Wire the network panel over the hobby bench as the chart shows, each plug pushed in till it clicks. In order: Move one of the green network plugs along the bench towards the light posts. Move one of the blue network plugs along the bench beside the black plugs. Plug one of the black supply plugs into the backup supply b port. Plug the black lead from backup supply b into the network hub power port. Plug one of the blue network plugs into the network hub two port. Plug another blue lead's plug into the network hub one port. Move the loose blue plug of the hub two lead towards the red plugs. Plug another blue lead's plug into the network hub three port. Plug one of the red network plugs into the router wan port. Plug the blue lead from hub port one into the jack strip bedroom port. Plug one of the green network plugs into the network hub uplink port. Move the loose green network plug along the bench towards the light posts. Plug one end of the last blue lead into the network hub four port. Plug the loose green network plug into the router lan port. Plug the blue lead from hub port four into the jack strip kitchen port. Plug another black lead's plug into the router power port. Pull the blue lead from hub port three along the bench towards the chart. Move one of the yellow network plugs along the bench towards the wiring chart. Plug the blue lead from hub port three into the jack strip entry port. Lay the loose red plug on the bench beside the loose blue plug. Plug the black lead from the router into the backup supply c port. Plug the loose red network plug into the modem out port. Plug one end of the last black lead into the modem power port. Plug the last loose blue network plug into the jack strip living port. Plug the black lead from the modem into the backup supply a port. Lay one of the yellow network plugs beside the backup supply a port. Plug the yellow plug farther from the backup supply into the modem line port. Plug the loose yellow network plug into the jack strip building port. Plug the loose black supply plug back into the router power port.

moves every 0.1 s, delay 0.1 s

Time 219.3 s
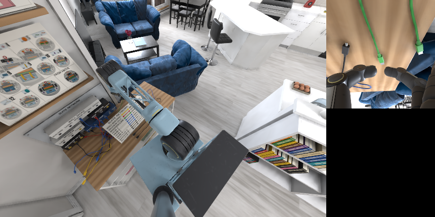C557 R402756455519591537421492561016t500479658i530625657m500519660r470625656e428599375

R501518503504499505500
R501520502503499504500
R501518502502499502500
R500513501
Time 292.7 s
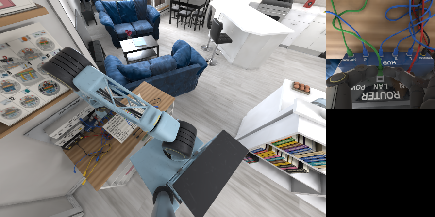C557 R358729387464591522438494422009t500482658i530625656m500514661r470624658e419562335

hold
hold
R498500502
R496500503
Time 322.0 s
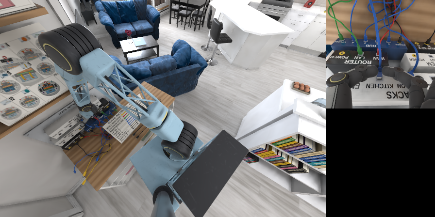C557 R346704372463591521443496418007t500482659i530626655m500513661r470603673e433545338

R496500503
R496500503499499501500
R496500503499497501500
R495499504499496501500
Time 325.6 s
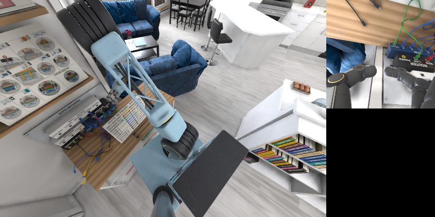C557 R404691429461589521457502410016t500479658i530625656m500519660r470625657e450536349

R529524551500481500500
R525530546500476500500
R520536537499471499500
R516541528499468498500
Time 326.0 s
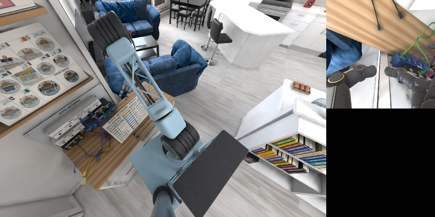C557 R415704448457590505492501400016t500479658i530625656m500519660r470625657e452553371

R512545520499468498500
R508549512498469498500
R505550506498470497500
R503550501499473497500
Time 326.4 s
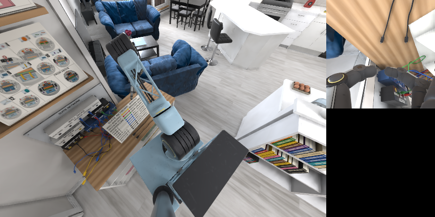C557 R419722454463591484534498406016t500479658i530625656m500519660r470625657e451571384

R502544498499478498500
R502536496499484498500
R501526497500489498500
R500517497500493499500
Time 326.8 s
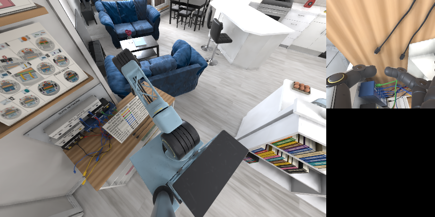C557 R420741452474592472562494422016t500479658i530625656m500519660r470625657e448595391

R500508499500497499500
R501503500
hold
hold
hold
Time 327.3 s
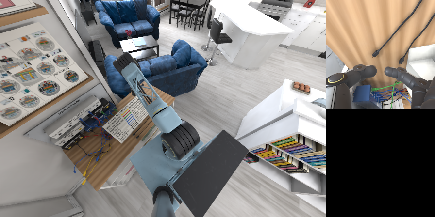C557 R420743452475592471565493424016t500479658i530625656m500519660r470625657e448597392

hold
hold
R499500500
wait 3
R499504498500504500500t500498500m500502500
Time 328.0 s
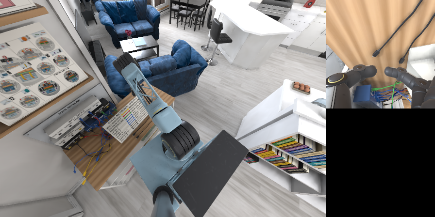C557 R420743452475592471564493424016t500479658i530625656m500519660r470625657e447597392

R497509497499508500500
R496515496498512501500
R495519495498516501500
R496522495499516500500
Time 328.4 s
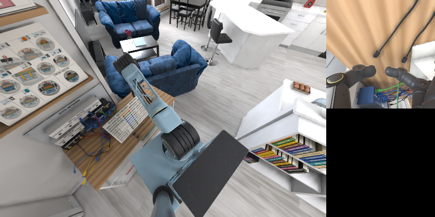C557 R418747451472592472556492417020t500477658i530625656m500520660r470625657e448599392

R495523495499514501500
R495523496499512501500
R497523497499509500500
R498522497500506500500
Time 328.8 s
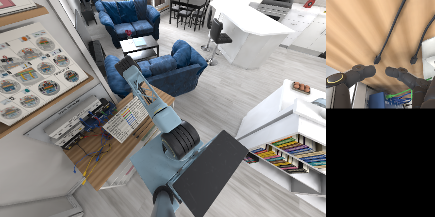C557 R416758449465591478535490407020t500477658i530625656m500521660r470625657e447605393

R499520498e505513506
R499514500500501501500e505509504
R500509501
R500506500
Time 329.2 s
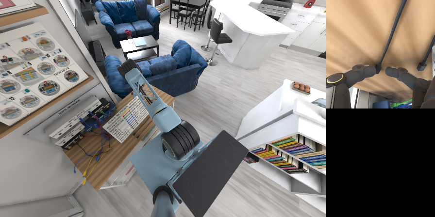C557 R415766449464591479531490406020t500477658i530625656m500521660r470625657e448611395

R500504500
R501503499
hold
hold
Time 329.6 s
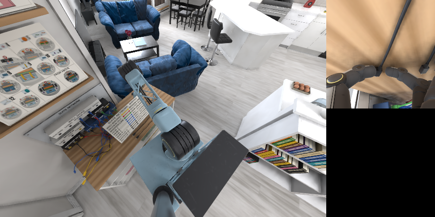C557 R415767449464591479531491406019t500478657i530625656m500521660r470625657e449611395

R502502500
hold
R502502500
R502502500
Rt500498502
hold
Rt500501501m500498500
Rt500504501m500495500
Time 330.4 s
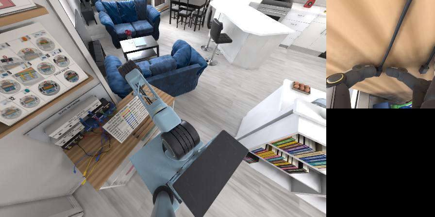C557 R415767449464591479532491406019t500478657i530625656m500520660r470625657e449611395

hold
R502503499t500504501m500495500
Rt500503501m500495500
Rt500498501m500498500
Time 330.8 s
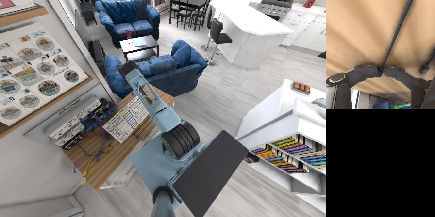C557 R416767450464591479532491406010t500482658i530625656m500515661r470625657e449611395

Rt500503498i500498502m500491495r500497503
Rt500510494i500496504m500482488r500493506
Rt500515491i500493506m500476483r500493506
R501502499i500492506m500477484r500492506
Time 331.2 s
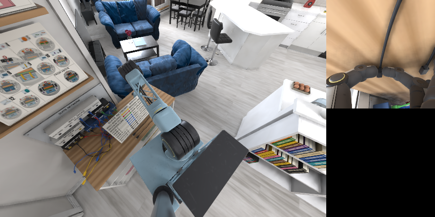C557 R416767450464591479531491406008t500482657i530622659m500513659r470619662e449611395

R501501499t500516491i500492506m500475484r500492506
R500502499i500492506r500492506
Rt500517490i500492506r500492505
Rr500492505
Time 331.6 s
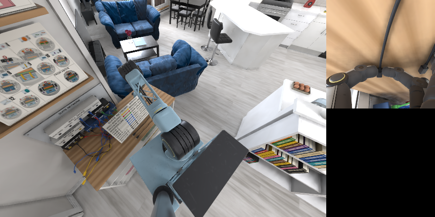C557 R416767449464591478531490406007t500482658i530618662m500513660r470610668e448611395

Ri500492506r500492505
Rt500517490m500474483r500492505
Ri500492505r500493504
R500501499i500492505r500496502
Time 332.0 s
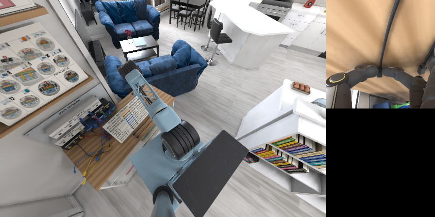C557 R416766449464591478531490406007t500483658i530615665m500513660r470602674e448611395

R500498499
R500492500t500518490i500492505m500473482r500498500
R500486500t500518489i500492505
R500481500t500517490i500492505m500474483r500497501
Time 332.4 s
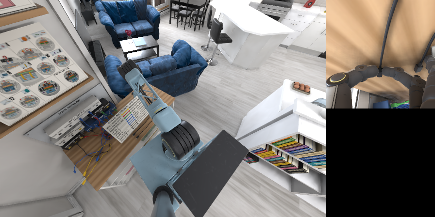C557 R416763449464591479531490406007t500483659i530607670m500513661r470597675e448608394

R500480500t500514492i500492505m500479487r500494502
R500486500t500510494i500491504m500484491r500493503
Rt500509495i500491504m500485492r500496502
Rr500501500
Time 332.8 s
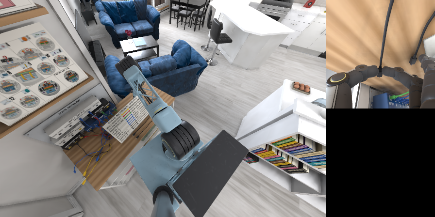C557 R416758449464591479531491405007t500483659i530596675m500513661r470591678e448603393

hold
Ri500508496r500508497
Ri500516492r500516492
Ri500516491r500516491
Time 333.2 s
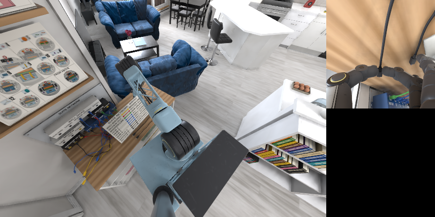C557 R416758449464591479531490406007t500483659i530601673m500513661r470600674e448603393

Ri500515490r500515490
Ri500515489r500515490
Rr500514489
Rr500512490
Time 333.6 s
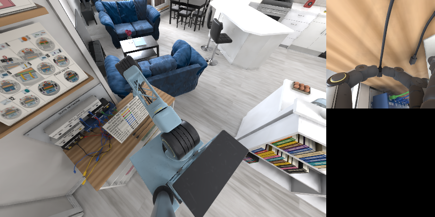C557 R416758449464591479531490406007t500483659i530620661m500513661r470620661e448603393

Ri500505496
Ri500504497
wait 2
R500495501501502500500
R499488503501504500500
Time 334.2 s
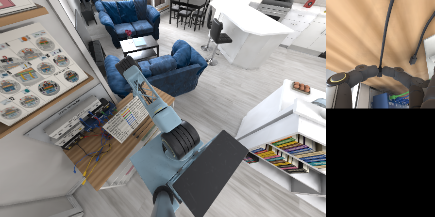C557 R416758449464591479531491405007t500483659i530625656m500513661r470622659e448602393

R498477504501507500500
R497469505502510500500
R493459503502517500500
R489452500502523500500e498448479
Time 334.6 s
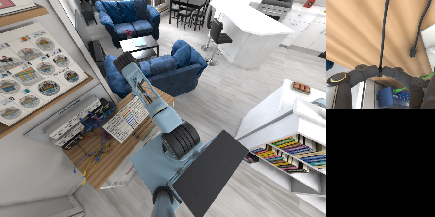C557 R415747451461591486518493402007t500483659i530625656m500513661r470622659e447589389

R484451494502528500500
R479455487502530500500
R473463477502529500500
R469469468501526500500
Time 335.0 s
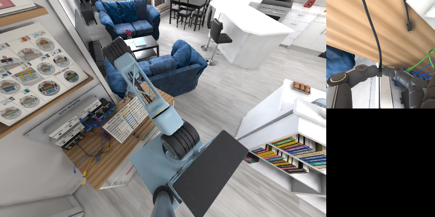C557 R407727448459591507476496403007t500483659i530625656m500513661r470622659e444567375

R467477461501520500500
R465484457501514500500
R464491453500509500500
R464495452499506500500
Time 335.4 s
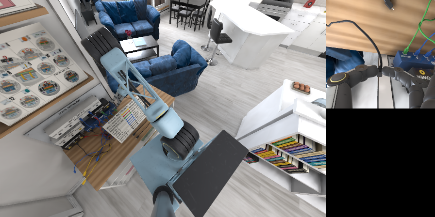C557 R392717431462590519450497413007t500483659i530625656m500513661r470623659e438556359

R465498451499504500500
R466501453499503501500
R470507455498502501500
R474513461
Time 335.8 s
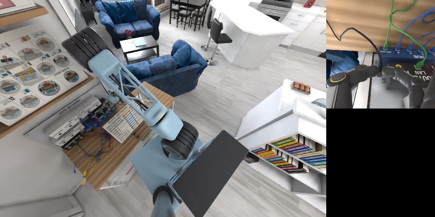C557 R377717410462590520444495417007t500483659i530625656m500513661r470623659e431554347

R482520475
R489524487
R495520496500500501500
R498512501
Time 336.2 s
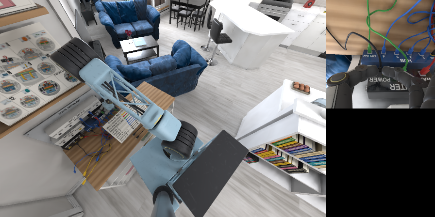C557 R370726401462591519444494417007t500483659i530625656m500513661r470623659e422561342

R500505501
hold
hold
hold
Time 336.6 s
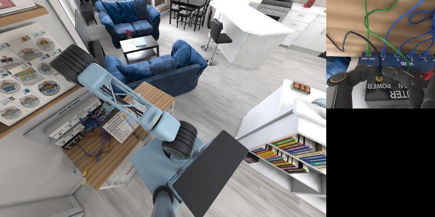C557 R370728401462590519444494417007t500483659i530625656m500513661r470623659e421563341

hold
hold
hold
hold
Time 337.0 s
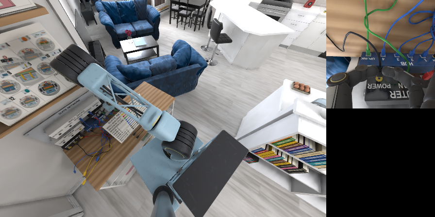C557 R370728401462590519444494417007t500483659i530625656m500513661r470623659e421563341

hold
hold
hold
hold
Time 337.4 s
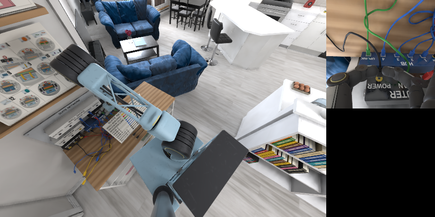C557 R370728401462590519444494417007t500483659i530625656m500513661r470623659e421563341

hold
R499500500
R497500502
R496500503
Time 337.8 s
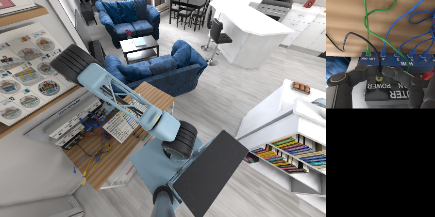C557 R369728401462590519444494417007t500483659i530625656m500513661r470623659e421563342

R496500503
R496500503
R495500503
R495500503
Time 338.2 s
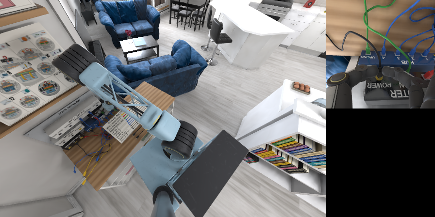C557 R367728403462590519444494417007t500483659i530625656m500513661r470623659e422563344

R496500503
R495499504501498500500
R494499505501496500500
R493500504
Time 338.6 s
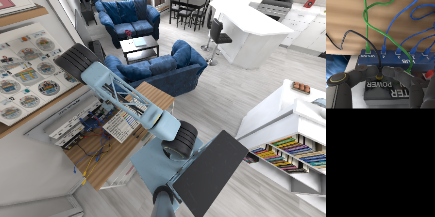C557 R366728404462590519446495416007t500483659i530625656m500513661r470623659e423564346

R492500505i500501499r500505495
R491500505
R491501505
R494501503r500505495
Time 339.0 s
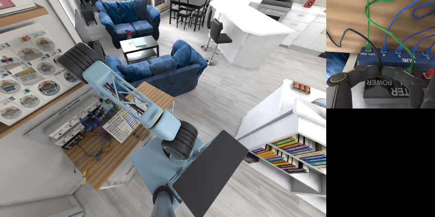C557 R365728405462590519447495415007t500483659i530626656m500513661r470623658e423564348

R494500503500499500500
hold
hold
hold
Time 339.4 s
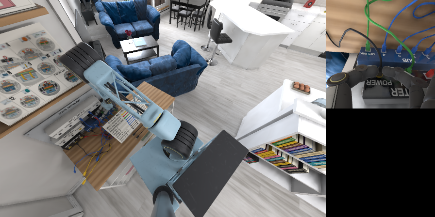C557 R364728405462590519447495415007t500483658i530626656m500513661r470625657e423564348

hold
hold
hold
hold
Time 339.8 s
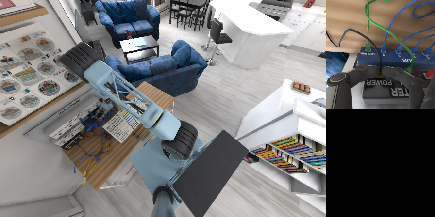C557 R364728405461590519447495415007t500483658i530626656m500513661r470625657e423564348

hold
hold
hold
hold
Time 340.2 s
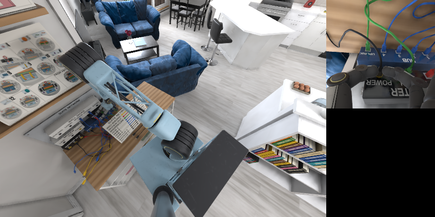C557 R364728405461590519447495415007t500483658i530626656m500513661r470625657e423564348

hold
hold
R498500501t500508496m500486493
R501499500t500504498m500493497r500502499
